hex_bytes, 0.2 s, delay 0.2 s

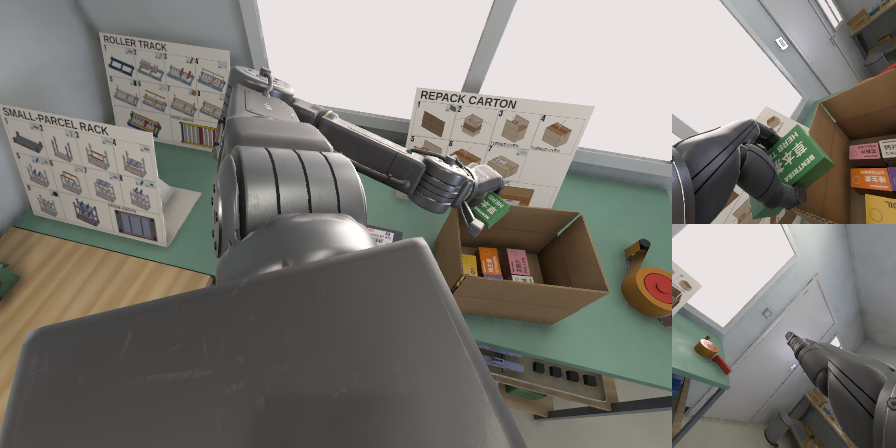R 526 477 -280, 46 77 45, 56 -64 53, 25, tips 47 87 63, 22 121 82, 4 129 85, -15 122 82, -34 104 71. L 283 508 387, 29 94 17, -79 33 -52, 46, tips 13 -9 104, 18 -67 106, 3 -68 105, -11 -68 102, -23 -67 92. Base. Head 75 57. Camera 1576, 0 83 55, 100 0 0

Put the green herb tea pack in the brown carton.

800800800800800800AFD8008008008008008008008008008008008008008008008DE73D8587F1855ACD9C1800800800800800800800800800800800800800800800800800800800800
